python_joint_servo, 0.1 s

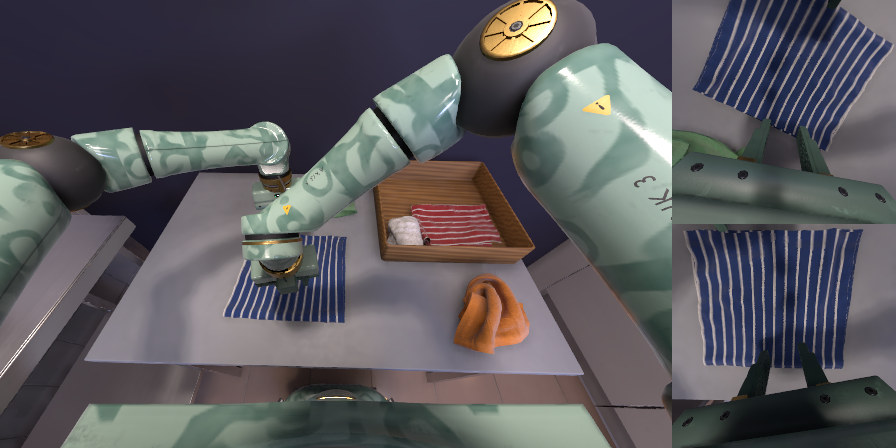R joints 117 -15 -124 101 -100 58 84, 351 92 881, 11 3 -99, 19 -98 -1, 39. L joints 94 24 -104 79 128 -96 -85, 509 130 878, -19 -1 -98, -21 98 3, 37. Torso joints 308. Base. Head 0 52. Camera 153 1 1337, 62 0 -79, 0 -100 0
right.servo_j([2.051, -0.260, -2.165, 1.765, -1.739, 1.020, 1.460])
right.gripper.move(0.039)
left.servo_j([1.647, 0.423, -1.807, 1.384, 2.232, -1.684, -1.487])
left.gripper.move(0.037)
torso.move(0.308)
base.move(0.000, 0.000, 0.000)
head.move(0.000, 0.908)

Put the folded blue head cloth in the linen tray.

right.servo_j([1.993, -0.309, -2.131, 1.740, -1.828, 1.106, 1.634])
left.servo_j([1.622, 0.406, -1.790, 1.411, 2.183, -1.686, -1.572])
left.gripper.move(0.040)
torso.move(0.309)
head.move(0.002, 0.907)
